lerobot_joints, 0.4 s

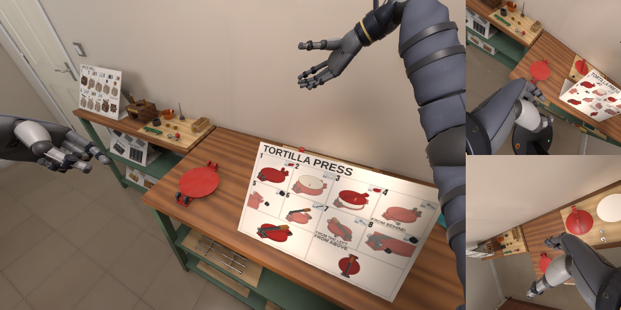R joints 95 32 -44 55 87 -94 105, 689 -201 438, 17 94 -29, 46 -33 -82, 96, tips 15 -12 123, 21 106 124, 4 106 125, -13 107 122, -28 104 102. L joints 59 91 -23 125 125 -78 80, 358 242 356, -21 -81 -55, -85 -13 50, 22, tips 15 -21 125, 15 -72 125, 6 -43 74, -10 -40 66, -22 -39 59. Torso joints 700. Base. Head 0 40. Camera 136 0 561, 76 0 -65, 0 -100 0
{"right_j1.pos": 94.7, "right_j2.pos": 31.9, "right_j3.pos": -43.7, "right_j4.pos": 54.7, "right_j5.pos": 86.7, "right_j6.pos": -94.1, "right_j7.pos": 105.3, "right_grip.pos": 100, "right_thumb_x.pos": 15.0, "right_thumb_y.pos": -12.1, "right_thumb_z.pos": 123.1, "right_index_x.pos": 21.1, "right_index_y.pos": 105.7, "right_index_z.pos": 124.2, "right_middle_x.pos": 4.0, "right_middle_y.pos": 106.3, "right_middle_z.pos": 125.3, "right_ring_x.pos": -12.5, "right_ring_y.pos": 106.7, "right_ring_z.pos": 121.6, "right_little_x.pos": -28.1, "right_little_y.pos": 104.4, "right_little_z.pos": 102.2, "left_j1.pos": 59.1, "left_j2.pos": 90.6, "left_j3.pos": -23.5, "left_j4.pos": 125.0, "left_j5.pos": 124.7, "left_j6.pos": -78.1, "left_j7.pos": 79.8, "left_grip.pos": 23, "left_thumb_x.pos": 14.9, "left_thumb_y.pos": -21.1, "left_thumb_z.pos": 124.5, "left_index_x.pos": 15.5, "left_index_y.pos": -72.4, "left_index_z.pos": 125.1, "left_middle_x.pos": 6.3, "left_middle_y.pos": -43.4, "left_middle_z.pos": 74.0, "left_ring_x.pos": -10.1, "left_ring_y.pos": -40.3, "left_ring_z.pos": 66.0, "left_little_x.pos": -21.6, "left_little_y.pos": -39.1, "left_little_z.pos": 59.1, "t1.pos": 700.1, "forward.pos": 0.0, "left.pos": 0.0, "turn_left.pos": 0.0, "pan.pos": 0.0, "tilt.pos": 40.2}

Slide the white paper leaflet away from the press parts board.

{"right_j1.pos": 94.7, "right_j2.pos": 31.9, "right_j3.pos": -43.7, "right_j4.pos": 54.8, "right_j5.pos": 86.7, "right_j6.pos": -94.1, "right_j7.pos": 105.4, "right_grip.pos": 100, "right_thumb_x.pos": 14.9, "right_thumb_y.pos": -12.0, "right_thumb_z.pos": 123.1, "right_index_x.pos": 21.1, "right_index_y.pos": 105.6, "right_index_z.pos": 124.3, "right_middle_x.pos": 3.9, "right_middle_y.pos": 106.3, "right_middle_z.pos": 125.3, "right_ring_x.pos": -12.6, "right_ring_y.pos": 106.7, "right_ring_z.pos": 121.6, "right_little_x.pos": -28.2, "right_little_y.pos": 104.3, "right_little_z.pos": 102.2, "left_j1.pos": 59.1, "left_j2.pos": 90.8, "left_j3.pos": -23.5, "left_j4.pos": 125.1, "left_j5.pos": 124.9, "left_j6.pos": -77.9, "left_j7.pos": 79.6, "left_grip.pos": 23, "left_thumb_x.pos": 14.9, "left_thumb_y.pos": -21.3, "left_thumb_z.pos": 123.9, "left_index_x.pos": 15.4, "left_index_y.pos": -72.6, "left_index_z.pos": 125.1, "left_middle_x.pos": 6.0, "left_middle_y.pos": -43.5, "left_middle_z.pos": 74.8, "left_ring_x.pos": -10.2, "left_ring_y.pos": -40.6, "left_ring_z.pos": 66.2, "left_little_x.pos": -21.4, "left_little_y.pos": -39.0, "left_little_z.pos": 59.1, "t1.pos": 700.0, "forward.pos": 0.0, "left.pos": 0.0, "turn_left.pos": -13.6, "pan.pos": -0.1, "tilt.pos": 40.2}
